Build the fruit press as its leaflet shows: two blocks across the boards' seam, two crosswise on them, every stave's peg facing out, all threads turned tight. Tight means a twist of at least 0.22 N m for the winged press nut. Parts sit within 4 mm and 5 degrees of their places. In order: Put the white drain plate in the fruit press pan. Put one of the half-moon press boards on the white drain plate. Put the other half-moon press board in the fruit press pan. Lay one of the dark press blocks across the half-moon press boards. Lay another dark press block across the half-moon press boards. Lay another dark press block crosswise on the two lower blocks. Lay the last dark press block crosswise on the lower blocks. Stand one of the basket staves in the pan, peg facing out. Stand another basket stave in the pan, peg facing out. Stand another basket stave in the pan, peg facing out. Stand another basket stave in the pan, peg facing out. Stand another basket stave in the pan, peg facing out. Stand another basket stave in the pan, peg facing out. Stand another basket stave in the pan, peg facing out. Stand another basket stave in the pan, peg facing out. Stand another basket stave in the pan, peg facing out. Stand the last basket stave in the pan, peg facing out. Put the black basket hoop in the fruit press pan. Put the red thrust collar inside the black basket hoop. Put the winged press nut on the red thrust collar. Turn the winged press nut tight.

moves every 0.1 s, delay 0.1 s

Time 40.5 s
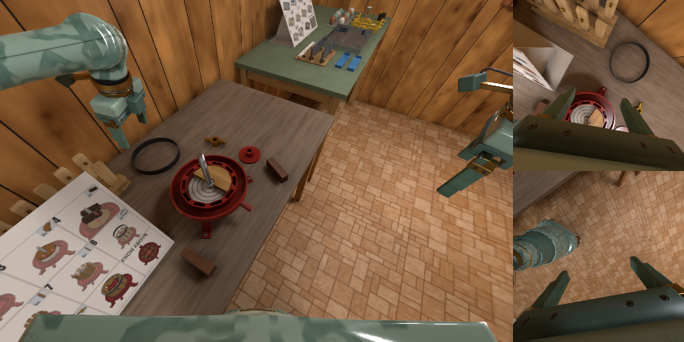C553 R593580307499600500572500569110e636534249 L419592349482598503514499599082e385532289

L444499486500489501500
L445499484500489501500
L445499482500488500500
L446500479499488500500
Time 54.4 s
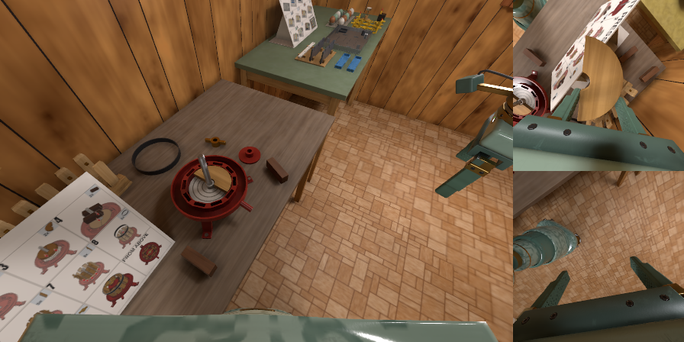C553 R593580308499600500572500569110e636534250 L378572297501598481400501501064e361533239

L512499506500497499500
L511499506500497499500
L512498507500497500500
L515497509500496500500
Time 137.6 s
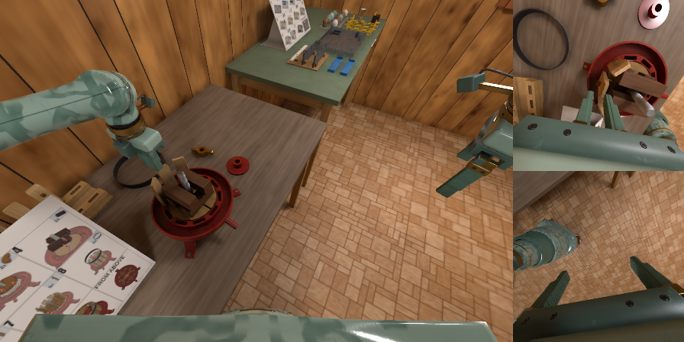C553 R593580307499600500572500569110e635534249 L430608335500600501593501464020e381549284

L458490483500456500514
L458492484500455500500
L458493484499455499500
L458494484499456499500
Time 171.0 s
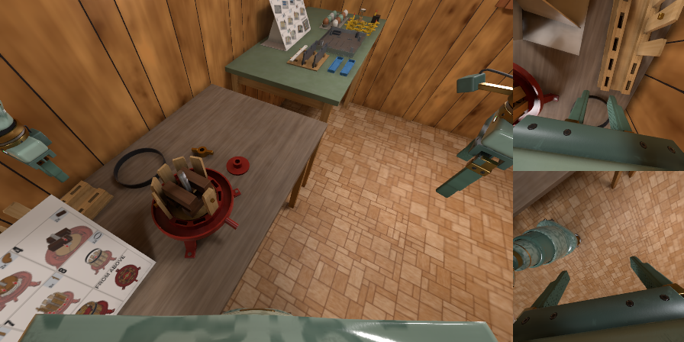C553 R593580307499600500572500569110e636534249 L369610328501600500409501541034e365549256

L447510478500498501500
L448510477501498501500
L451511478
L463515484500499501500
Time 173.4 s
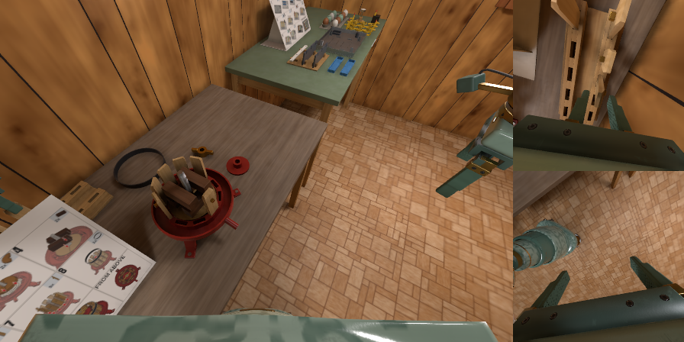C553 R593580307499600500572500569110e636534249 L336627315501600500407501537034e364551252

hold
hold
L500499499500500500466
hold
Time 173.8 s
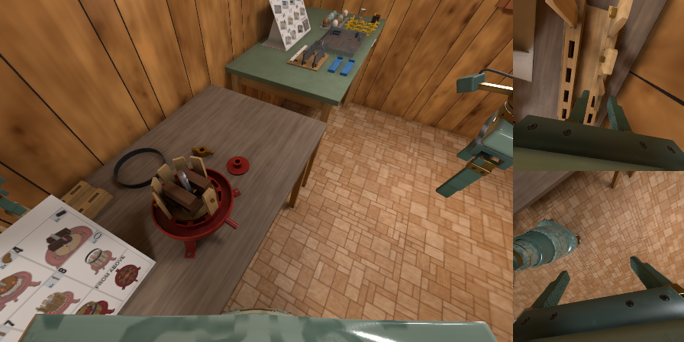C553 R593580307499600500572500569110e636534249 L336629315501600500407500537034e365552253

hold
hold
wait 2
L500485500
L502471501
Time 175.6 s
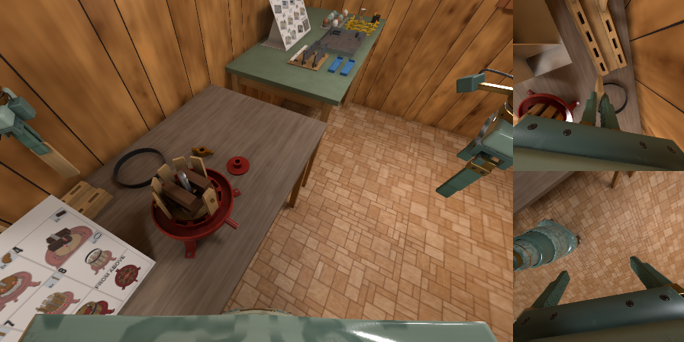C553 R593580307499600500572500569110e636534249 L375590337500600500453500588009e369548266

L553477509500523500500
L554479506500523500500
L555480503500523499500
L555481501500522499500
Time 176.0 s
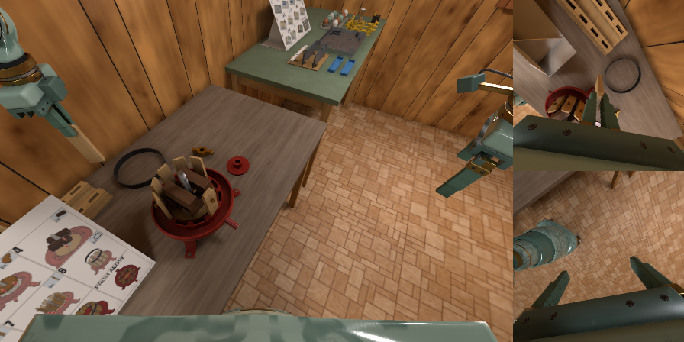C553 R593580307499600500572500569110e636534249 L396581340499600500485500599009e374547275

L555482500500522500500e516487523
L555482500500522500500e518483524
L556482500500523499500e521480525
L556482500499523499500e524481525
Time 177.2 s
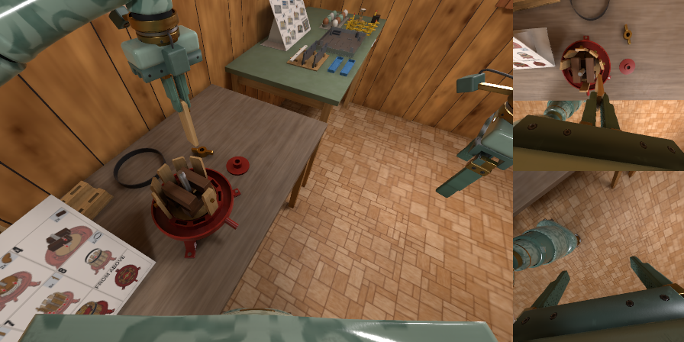C553 R593580307499600500572500569110e635534249 L463567341499600499572502570009e406532304

L503557500
L500557499
L499547499500500500500
L499535499
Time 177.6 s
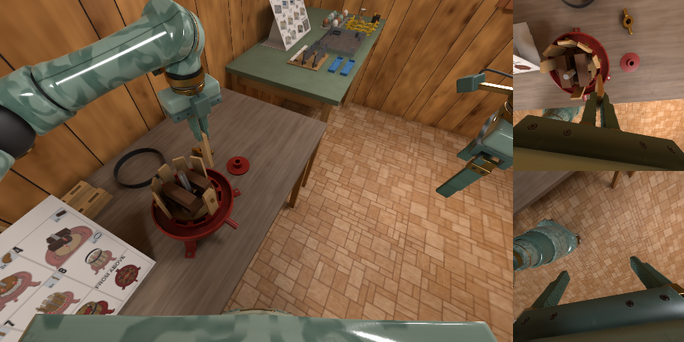C553 R593580307499600500572500569110e636534249 L467590341500600499575501566009e408549303

L499518500e501517496
L499506499
hold
hold
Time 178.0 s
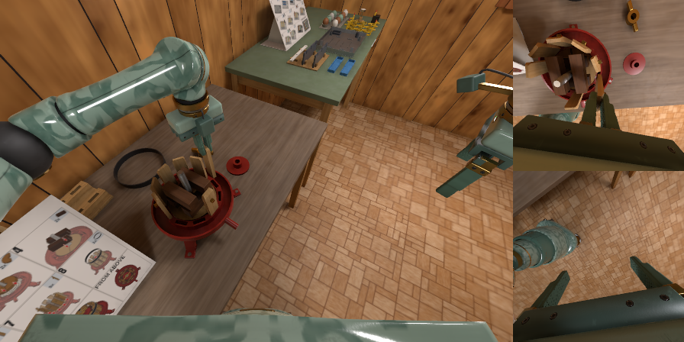C553 R593580307499600500572500569110e636534249 L467599341500600499575501566009e408557302

L500500500
hold
L500503500
L500510499501500500500
L500514498
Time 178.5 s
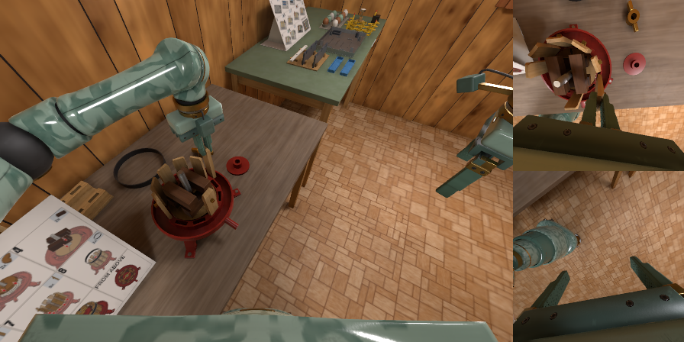C553 R593580307499600500572500569110e636534249 L467600341500600499575501566009e408557302

L500515498501500500500
L500514499
L500517499
L500518500
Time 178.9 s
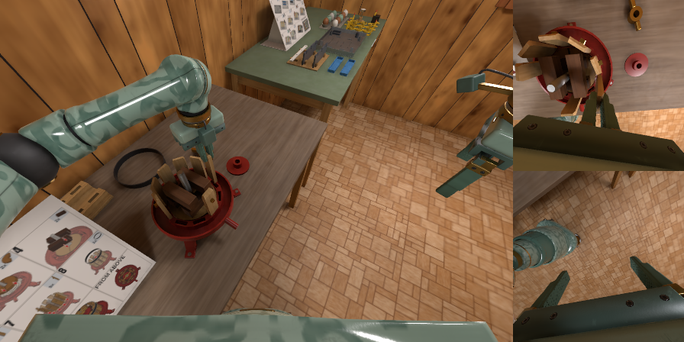C553 R593580307499600500572500569110e636534249 L467606340500600500575500566009e408562300

L500518500
L500513499
L500506499
hold
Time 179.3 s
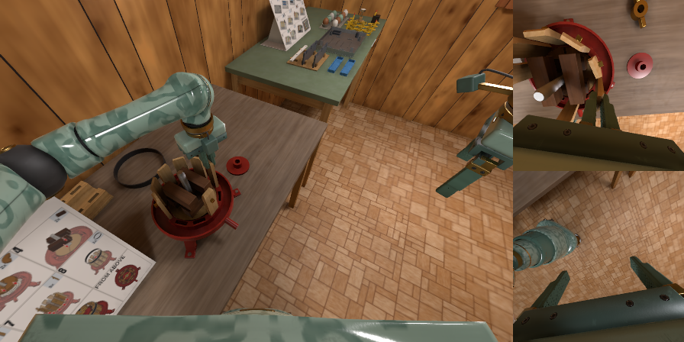C553 R593580307499600500572500569110e636534249 L467613340500600500575500566009e409566299

hold
L500507500
L500514500
L500511499
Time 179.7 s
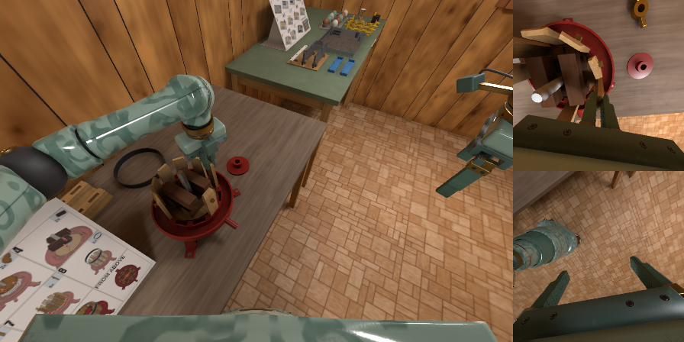C553 R593580307499600500572500569110e636534249 L467614340500600500575500566009e409567299

L500504499501500500511
L500501499
hold
hold
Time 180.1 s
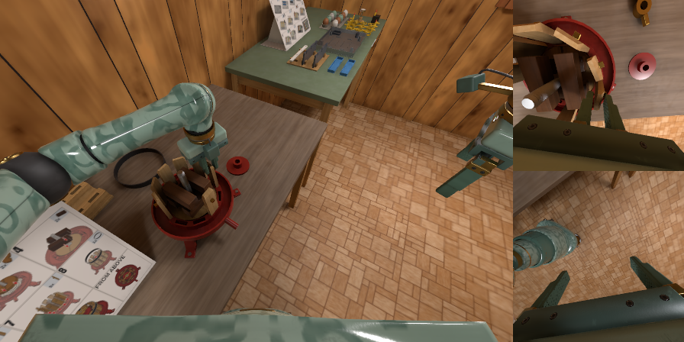C553 R593580307499600500572500569110e636534249 L467617340500600501575500566020e409569298

hold
hold
hold
L499485500
L496470501500498500500
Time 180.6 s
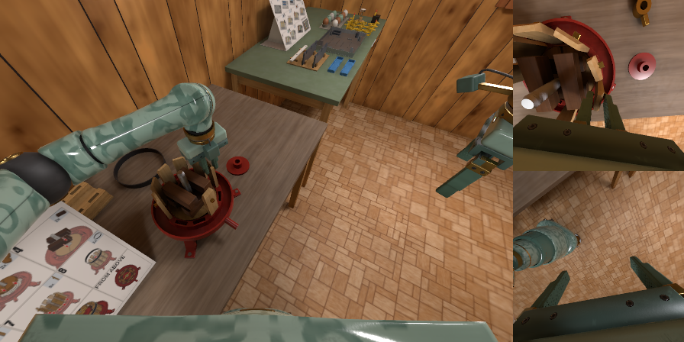C553 R593580307499600500572500569110e636534249 L467617340500600501575500566020e409569298

L481466504500492500500
L466472507499486500500
L454477510499482500500
L451481509500481500514e472487487
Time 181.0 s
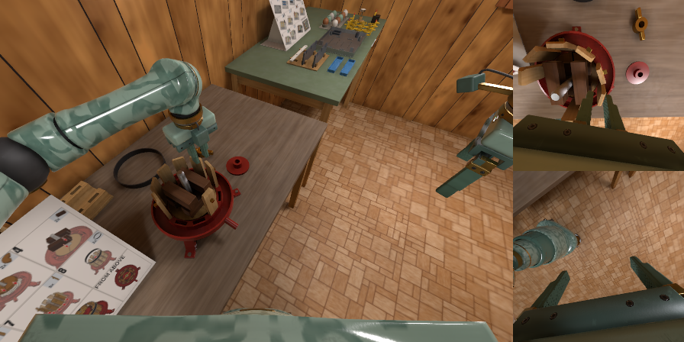C553 R593580307499600500572500569110e635534249 L460605342499600501567500574020e403560298

L451485503500480500500
L451489497500480500500
L451492491500480500500
L451495485500481500500
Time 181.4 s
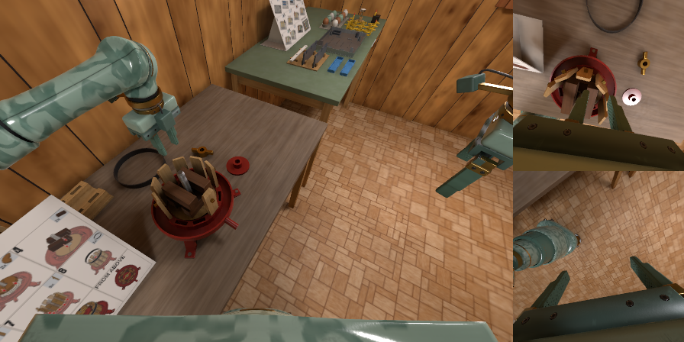C553 R593580307499600500572500569110e636534249 L440599344499600501544500590034e391555292

L451498479500480500500
L451499476499480500500
L452499475499480500500
L452500476500480500500
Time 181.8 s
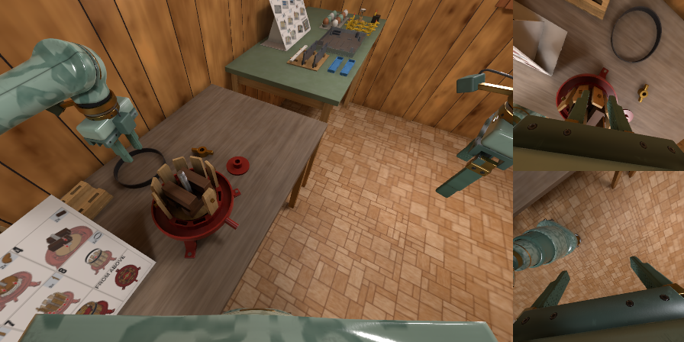C553 R593580307499600500572500569110e636534249 L420598336499600501517499599034e377551279

L451500476500481500500
L451500475499481500500
L451499475499480500500
L452500475500480500500
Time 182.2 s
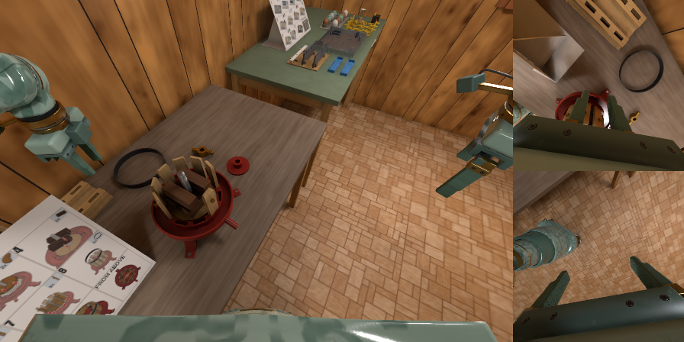C553 R593580307499600500572500569110e636534249 L399598326499600500489500599034e367547262

L452500476500480500500
L452500475500481500500
L451500475500481500500
L452500475500480500500
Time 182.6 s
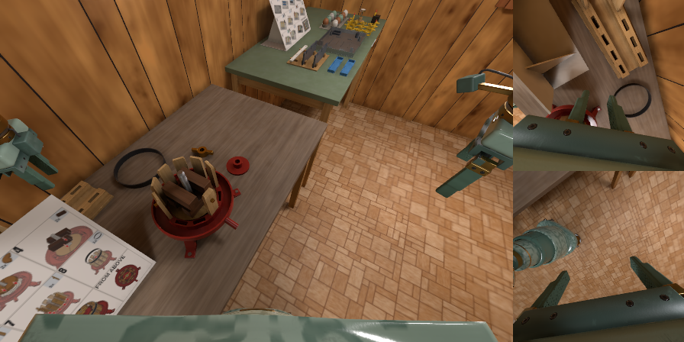C553 R593580307499600500572500569110e636534249 L380598317500600500461500592034e362540247

L454502474500480500500
L458505472500480500500
L463510469500481500500
L467515467500481500500
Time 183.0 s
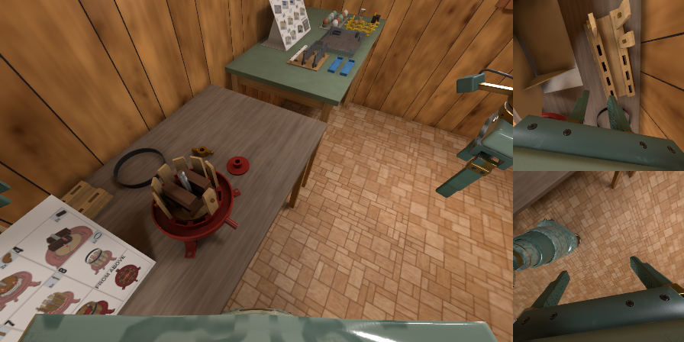C553 R593580307499600500572500569110e636534249 L361599306500600500436500577034e361534234

L473521464500480500500
L477525461500480500500e503489477
L480528460500481501500e504490477
L483529461500482501500e503494484
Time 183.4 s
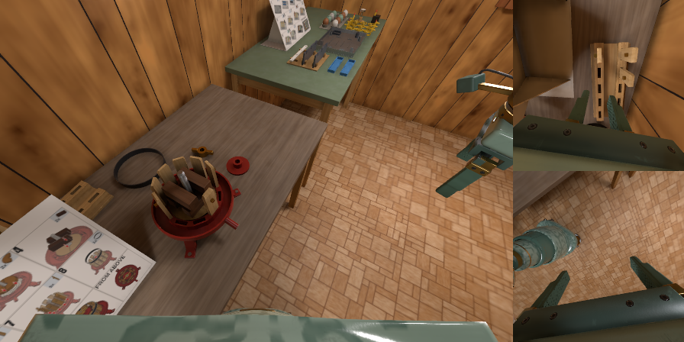C553 R593580307499600500572500569110e636534249 L349607291500600500417500556034e361528225

L488528471500486500500
L493524483500492500500
L497515493500497500500
hold
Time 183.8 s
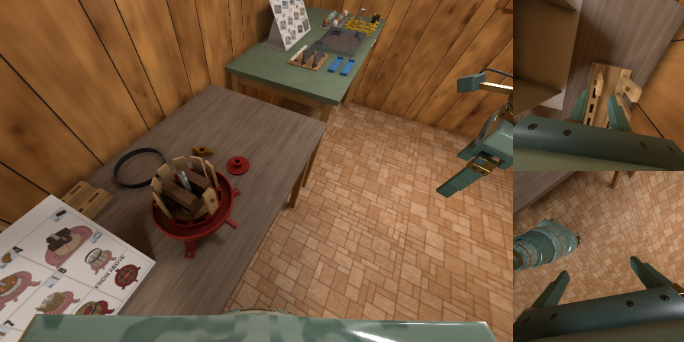C553 R593580307499600500572500569110e636534249 L343619280500600500407500538034e362526221

hold
hold
L500509499500499500500
L500518499
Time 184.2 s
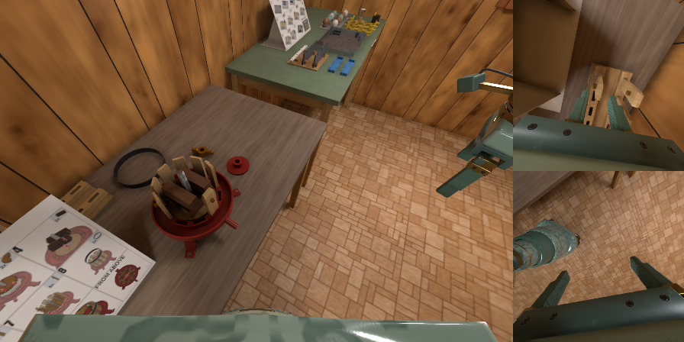C553 R593580307499600500572500569110e636534249 L343620279500600500407500537034e362527221

L500520499
L501516499
L501510499
hold
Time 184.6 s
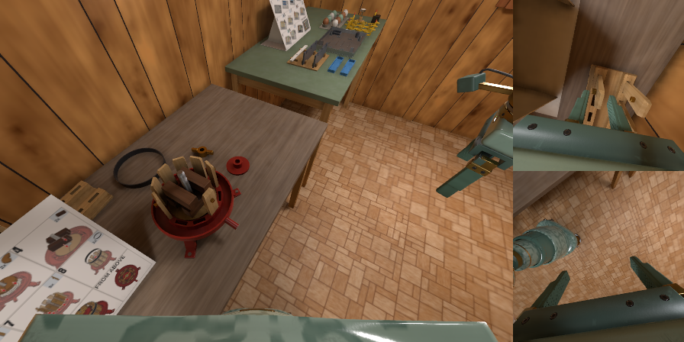C553 R593580307499600500572500569110e636534249 L343627279500600500407500536034e362529224

hold
L500499500500500500466
hold
hold
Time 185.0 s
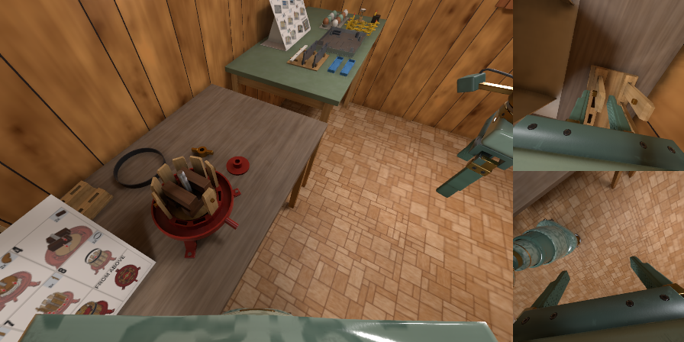C553 R593580307499600500572500569110e636534249 L343628278500600500407500536019e361529224

hold
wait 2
L500486500
L501472502
L505464509500503500500
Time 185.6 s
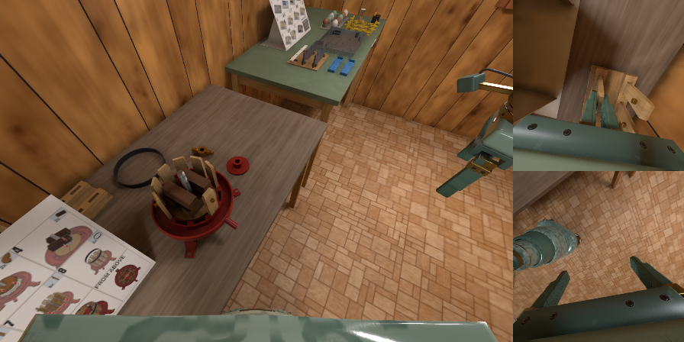C553 R593580307499600500572500569110e636534249 L343627279500600500407500536009e362529223

L511466519500507500500
L517470532500511500500
L522476542500515500500
L525478547500516499500
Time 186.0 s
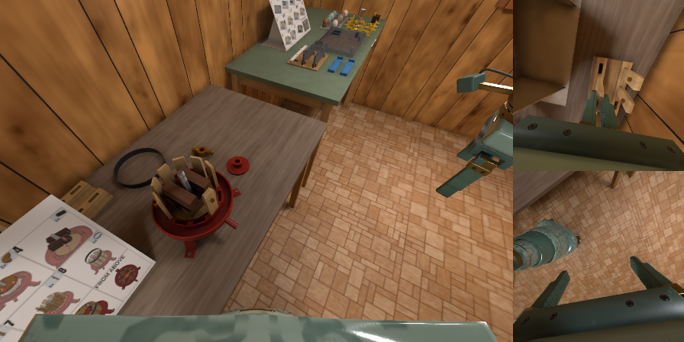C553 R593580307499600500572500569110e636534250 L347613286500600501411499545009e362526223

L526478547500517499500
L528477545500517500500
L531477542500518500500
L537477537500518500500
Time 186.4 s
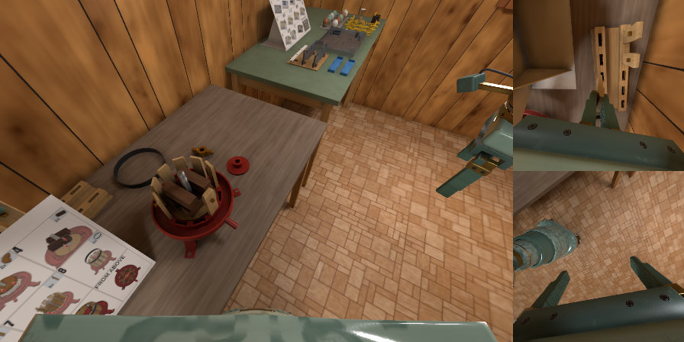C553 R593580307499600500572500569110e636534249 L358603305500600500424500565009e361533234

L541478531500519500500
L546478522500519500500
L550479514500519499500
L553481505500519499500
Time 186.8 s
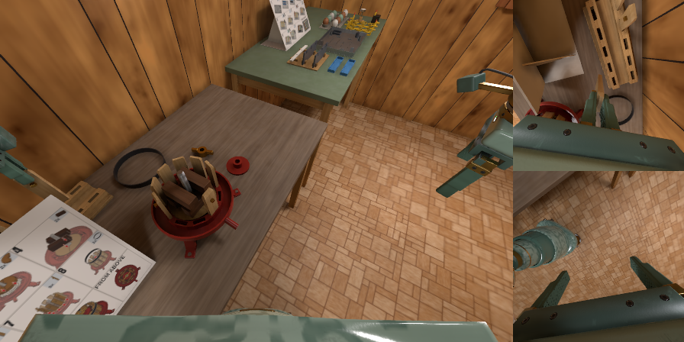C553 R593580307499600500572500569110e636534249 L375594318500600500444500583009e362540247

L554482499500519499500e504501517
L555484493500518500500
L555484490500517499500
L555485488499516499500
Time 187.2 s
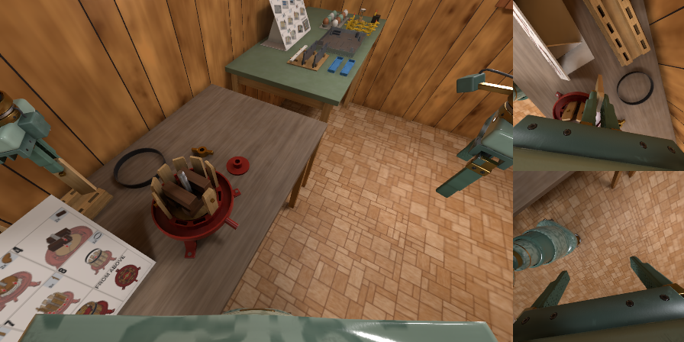C553 R593580307499600500572500569110e636534249 L397587318500600501469500595009e364542254

L555485489499516499500
L556486489499516499500
L556486488499516499500
L555485488500517499500
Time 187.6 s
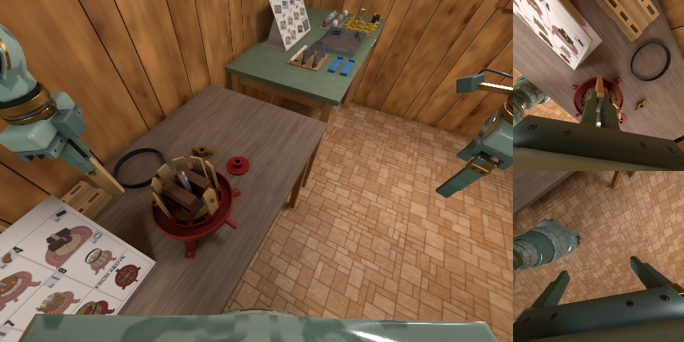C553 R593580307499600500572500569110e636534249 L419581314501600500492500600009e368543265

L554488488500517499500
L550502489499515499500
L543520490499512500500
L526538494499508500500
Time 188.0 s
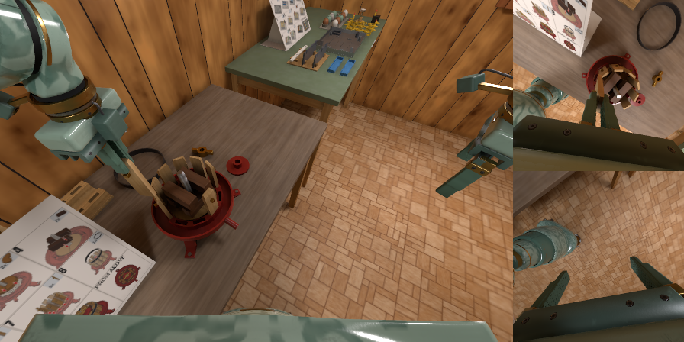C553 R593580307499600500572500569110e636534249 L441577309501600500515500599009e377542281

L510549497500503499500
L501546498
L499535498
L499519499e500517494
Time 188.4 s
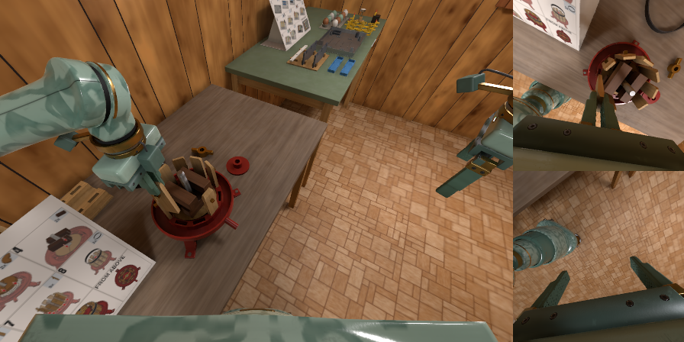C553 R593580307499600500572500569110e636534249 L448594307501600499522500597009e381553283

L500507500500500500500
hold
hold
hold
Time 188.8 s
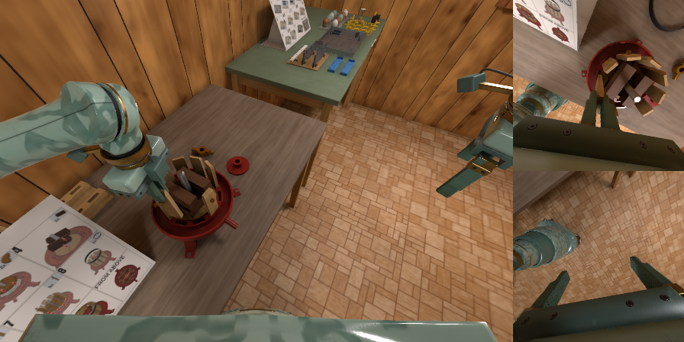C553 R593580307499600500572500569110e636534249 L448599307501600500522500598009e381557282

hold
L500507500
L499514500500499501500
L499516500500499502500
L500514500
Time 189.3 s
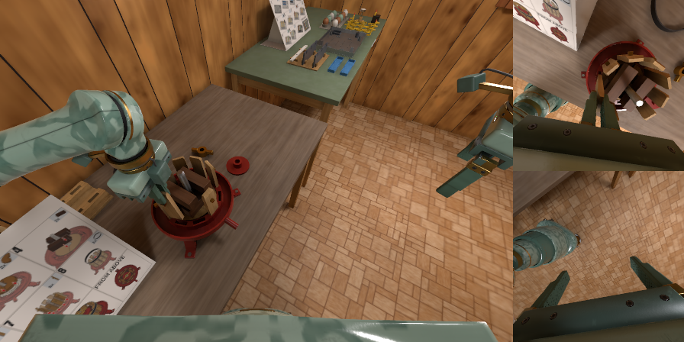C553 R593580307499600500572500569110e636534249 L447603307500600499521501598009e381559281

L500516500
L500518499
L500518499
L500516500
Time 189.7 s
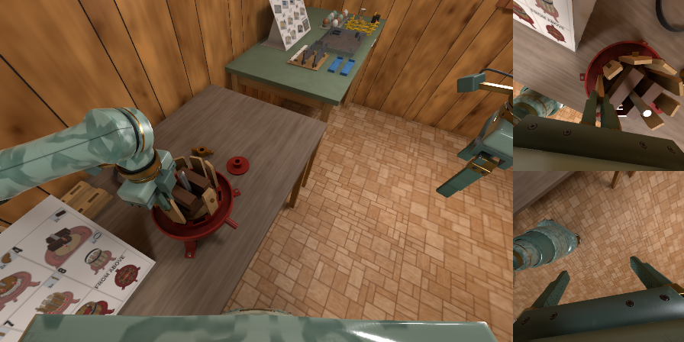C553 R593580307499600500572500569110e636534249 L447610308499600499521501598009e382563280

L500510500
hold
hold
hold
L500507499
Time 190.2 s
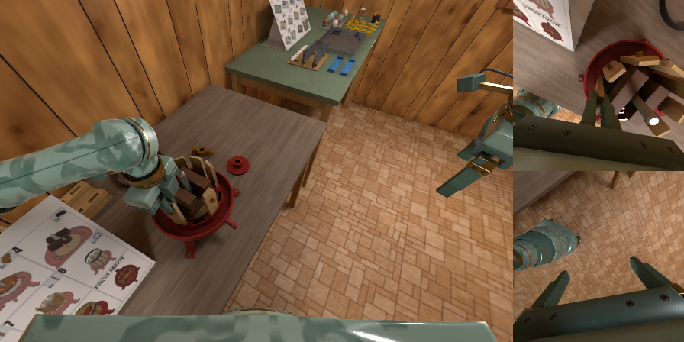C553 R593580307499600500572500569110e636534249 L447613308499600500521501598009e382566279

L500514499
L500511499
L499504499499500500511
hold
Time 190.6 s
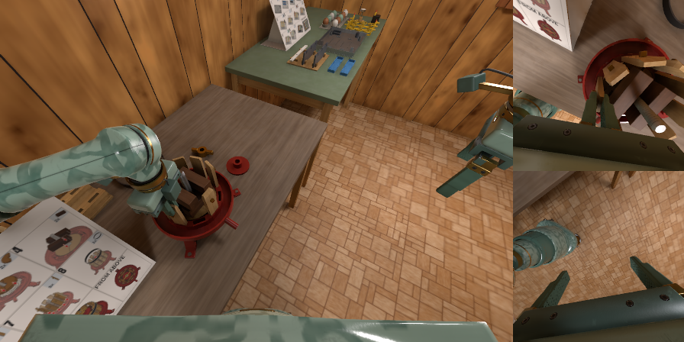C553 R593580307499600500572500569110e636534249 L448616308499600500521500598009e383568278

hold
hold
hold
hold
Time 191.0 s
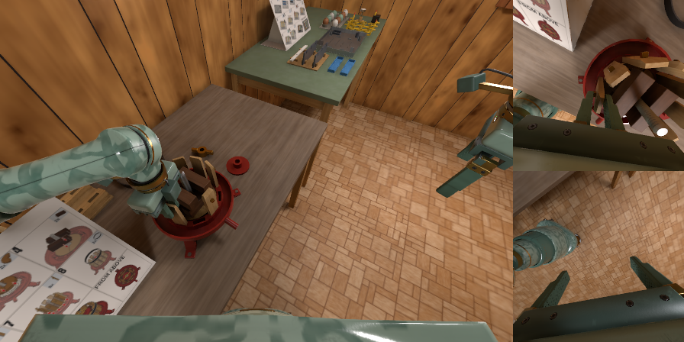C553 R593580307499600500572500569110e636534249 L447617307499600499521501598020e383568277

hold
hold
L500485500
L498471502500499500500
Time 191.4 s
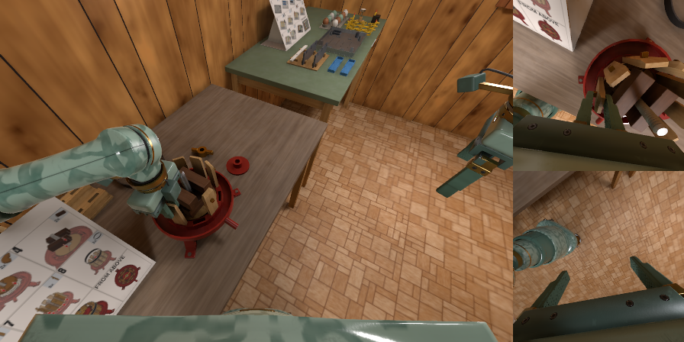C553 R593580307499600500572500569110e636534249 L447617307499600499521501598020e383568277

L486466513501494500500
L474470523500488500500
L463475529500484500500
L457480529500483500514e487486488
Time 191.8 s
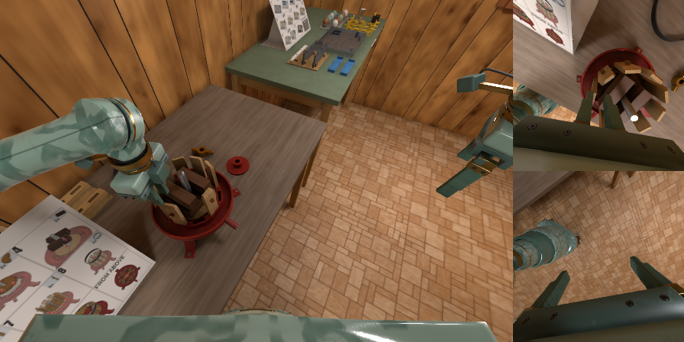C553 R593580307499600500572500569110e635534249 L442605312499600499513501599020e379560279

L452487523500482500500
L449494516500482500500
L446500507500482500500
L444505500501482500500
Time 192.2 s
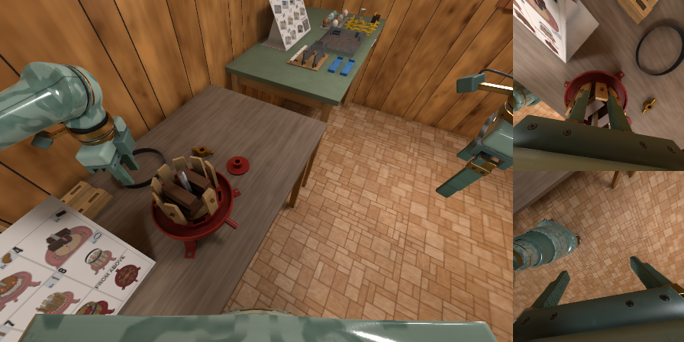C553 R593580307499600500572500569110e636534249 L423600322500600499487501599034e373554272

L443507497501482501500
L444508496500483501500
L445508496500483500500
L445509495500483500500
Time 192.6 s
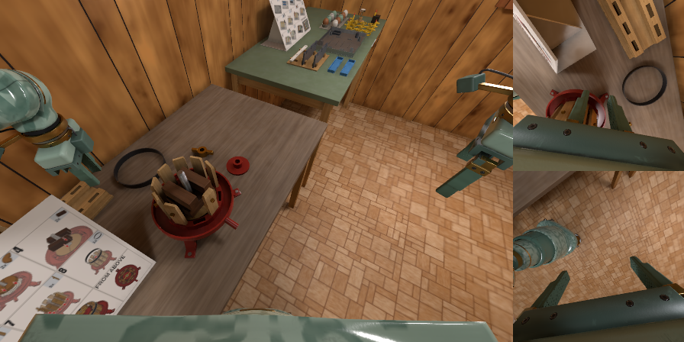C553 R593580307499600500572500569110e636534249 L400602322500600499463501593034e366550259

L444508493501483501500
L445508491501483501500
L446509488500483500500
L447510486500482500500
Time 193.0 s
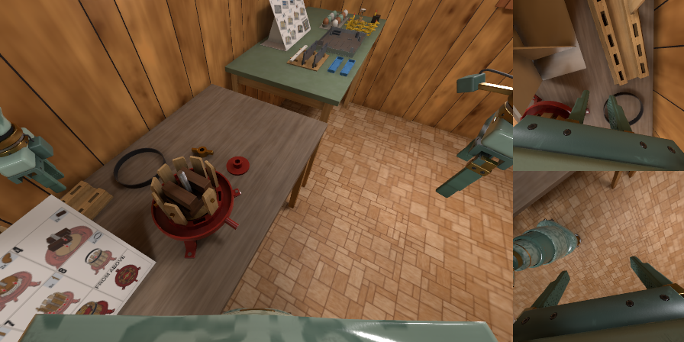C553 R593580307499600500572500569110e636534249 L377606320500600500441501581034e363545250

L448510482500482501500
L449510479501483501500
L450511476501483500500
L451511475500483500500
